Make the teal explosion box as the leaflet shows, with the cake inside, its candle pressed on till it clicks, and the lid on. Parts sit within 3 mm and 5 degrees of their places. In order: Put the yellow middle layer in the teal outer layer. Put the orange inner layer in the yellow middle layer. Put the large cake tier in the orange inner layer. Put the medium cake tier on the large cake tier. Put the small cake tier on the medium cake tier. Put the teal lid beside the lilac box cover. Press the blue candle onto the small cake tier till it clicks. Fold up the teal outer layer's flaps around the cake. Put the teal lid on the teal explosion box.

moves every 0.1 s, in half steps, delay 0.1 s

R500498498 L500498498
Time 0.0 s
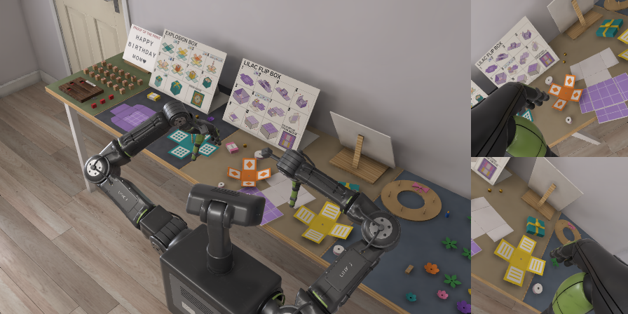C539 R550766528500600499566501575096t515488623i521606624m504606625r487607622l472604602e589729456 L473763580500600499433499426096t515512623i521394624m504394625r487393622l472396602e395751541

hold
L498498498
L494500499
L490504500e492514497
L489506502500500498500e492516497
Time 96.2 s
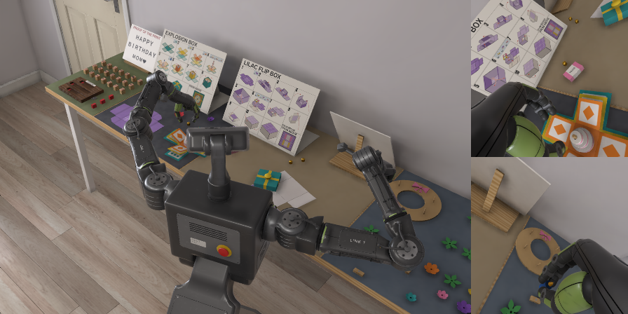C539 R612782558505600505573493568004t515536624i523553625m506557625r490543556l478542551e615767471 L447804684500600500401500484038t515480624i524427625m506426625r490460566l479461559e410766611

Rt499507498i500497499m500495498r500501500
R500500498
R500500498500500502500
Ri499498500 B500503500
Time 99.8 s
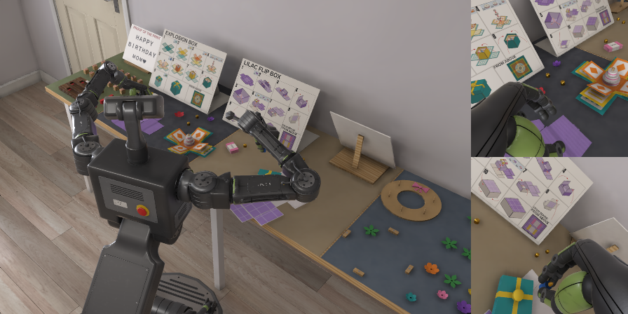C539 R517791623503600505556494583004t515536624i524553625m506557625r490543556l478542551e553763541 L399811715532583454416502446038t515480624i524427625m506426625r490460566l479461559e347775653

R417522563500482500500e485494601 L548518469458468471500
R416522565500482500500t500508498i499498499e482498598 L548524469460468471500
R414524565502480500500 L548534469463468468500
R416522565502480500500 L545538471467470466500e462550469
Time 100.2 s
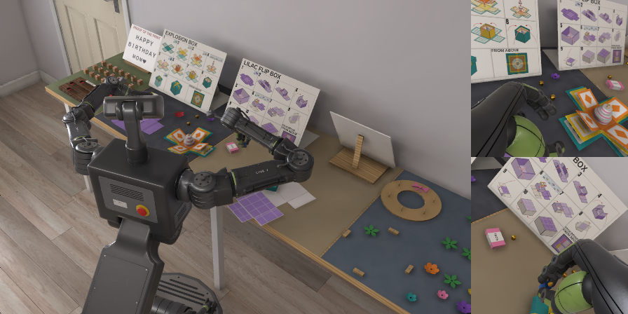C539 R498796638503600505543494590005t515536624i523553625m506557625r490543556l478542551e549762563 L411817708561557444432501427038t515480624i524427625m506426625r490460566l479461559e339786649

R417522563500482500500t500509497 L536536476474476473500e474540475
R417522563502482500500 L525526482481482481500e485540479
R416524565502482500500 L514512490490490488500
R418522566502482500500 L503502494
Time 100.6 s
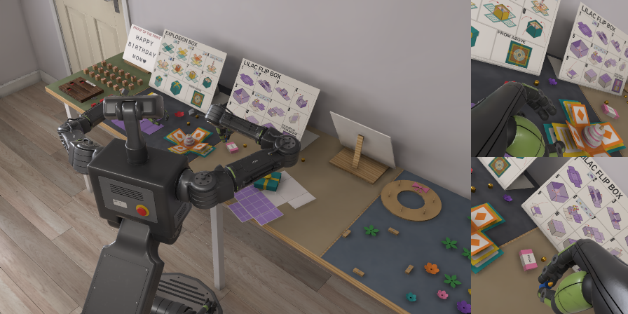C539 R479802653502600505530494595004t515536624i523553625m506557625r490543556l478542551e539764583 L416821705573542446441500420038t515480624i524427625m506426625r490460566l479461559e335794644

R418522566502480500500
R419522564500480500500t500509497m500493496e441506563
R419522564502482500500t500510497i499497499
R419520564502482500500
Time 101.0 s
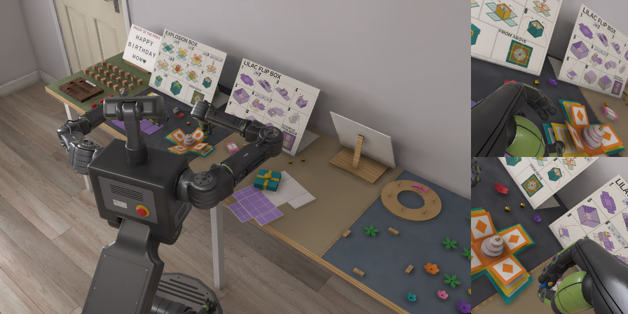C539 R461808667501600506516494599004t515536624i523553625m507557625r490543556l478542551e525766598 L416821705573542446440500420038t515480624i524427625m506426625r490460566l479461559e334794644

R421520562502482500500
R427520559502482500500t500511496
R441516549502484500500e444510533
R458510534502490500500e458502521
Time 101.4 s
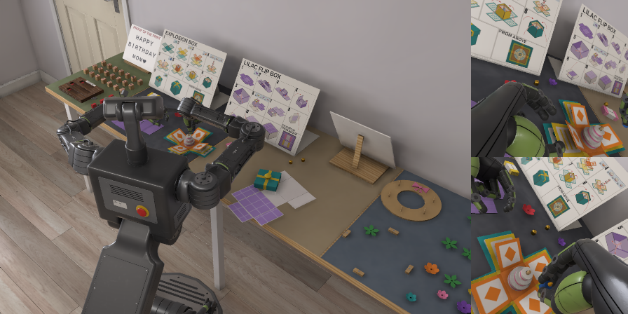C539 R445812679501600506504494600004t516536624i523553625m507557625r490543556l478542551e511769608 L416821705573542446440500420038t515480624i524427625m506426625r490460566l479461559e334794644

R479504517
Rt500509497m499493497
Rt499507498i500498499m499494497
hold
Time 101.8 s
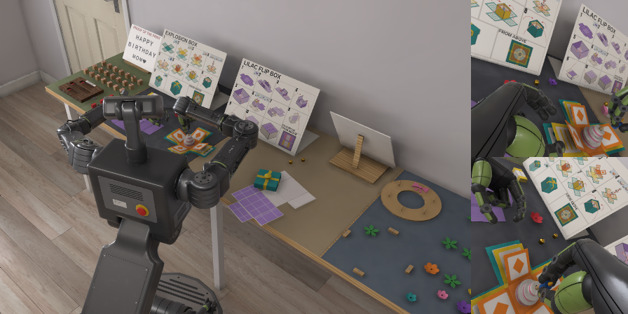C539 R444812681500600506503494600004t515536624i523553625m506557625r490543556l478542551e508769609 L416821705573542446440500420038t515480624i524427625m506426625r490460566l479461559e334794644

hold
R500498498500498500500
R502504500
R503514507
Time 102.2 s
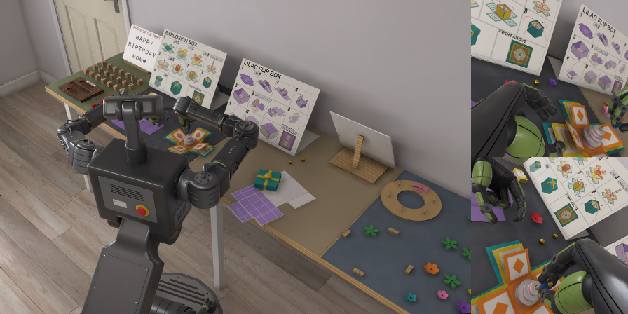C539 R444813681500600506502494600005t515535624i524553625m506557624r490543556l478542551e508769609 L416821705573542446440500420038t515480624i524427625m506426625r490460566l479461559e334794644

R503520509
R503516505
R506512503
R508510503
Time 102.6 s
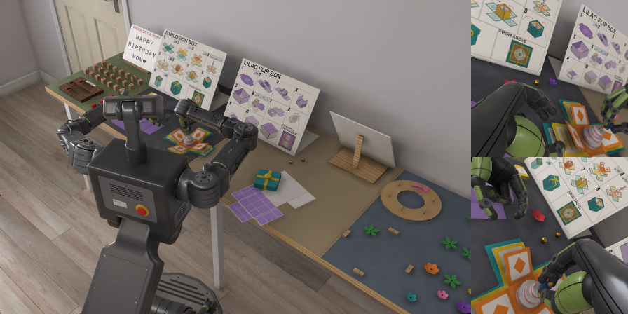C539 R444817683500600506502494600005t515535624i524553625m506557624r490543556l478542551e507772610 L416821705573542446440500420038t515480624i524427625m506426625r490460566l479461559e334794644

R506508501
R502506498
R500504498
hold
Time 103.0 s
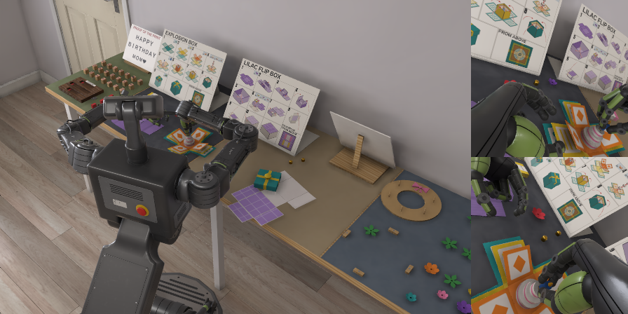C539 R445819684500600506502494600005t515535624i524553625m506557624r490543556l478542551e508773610 L416821705573542446440500420038t515480624i524427625m506426625r490460566l479461559e334794644

hold
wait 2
R503498496
R505498497
hold
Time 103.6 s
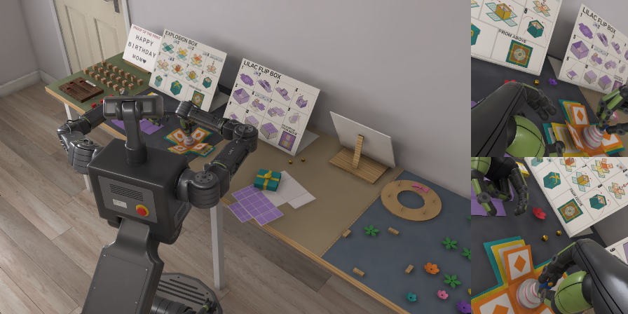C539 R445819683500600506502494600005t515535624i524553625m506557624r490543556l478542551e508773609 L416821705573542446440500420038t515480624i524427625m506426625r490460566l479461559e334794644

R503498496
hold
hold
R500504498t500510497
R500510498t500511496i499498499
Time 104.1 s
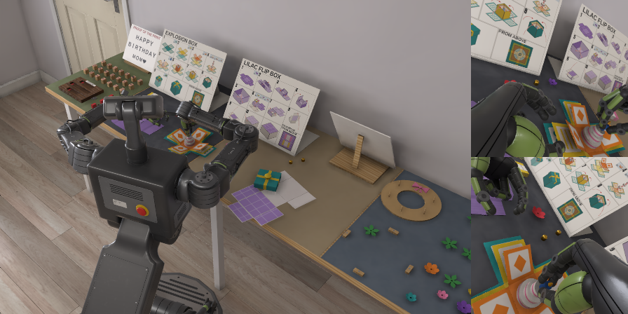C539 R445819683500600506502494600005t515536624i524553625m506557624r490543556l478542551e508773609 L416821705573542446440500420038t515480624i524427625m506426625r490460566l479461559e334794644

R500512498i499497499m500494497
R501516496500498502500t501513496i499496499m499493497
R503520496t501517494i499494498m499491496
R503524496t501520492i498492497m499489495
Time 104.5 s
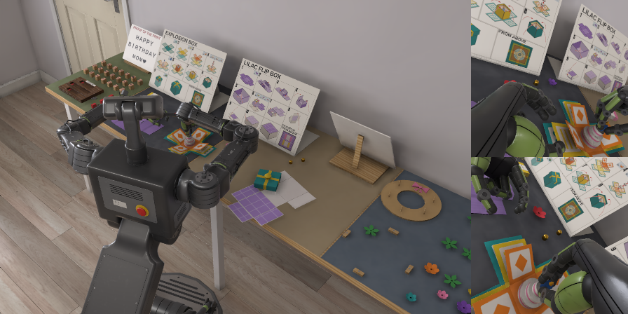C539 R445821683499600507501493600003t516537623i523552625m506557624r490543556l478542551e508775609 L416821705573542446440500420038t515480624i524427625m506426625r490460566l479461559e335794644

R502524498i498493497
R502522498t502519493i498492497m500490497
hold
hold
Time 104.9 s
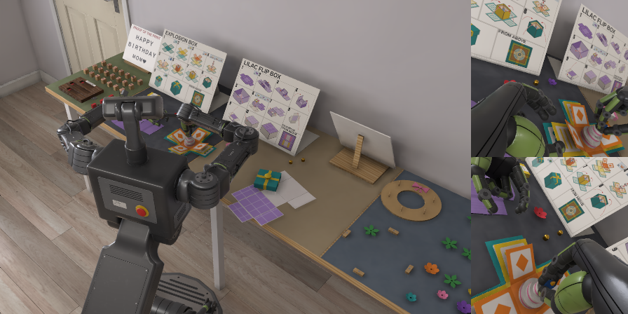C539 R445821683499600507501493600001t516537623i523550624m506556624r490543556l478542551e508775609 L416821705573542446440500420038t515480624i524427625m506426625r490460566l479461559e335794644

L502498500
Rt501517494i499495497m500492497
Rt500515495i499496498m500493497 Lt498517500i497489501m498491501
Rt500514495 Lt497515502m498489502
Lt497519500i498489500m498489502
Rt500515494 Lt497517498i499489499m499489501
